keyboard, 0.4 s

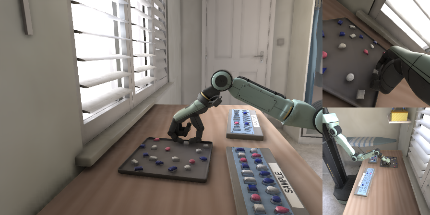R 80 325 821, 0 100 0, -97 0 25, 9, tips 22 35 129, 24 74 131, 8 52 89, -13 48 79. Base. Camera 333, -1 22 97, 100 3 0

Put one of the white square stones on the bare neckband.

> f1 x9 thumb 0 4 0 index 1 -6 0
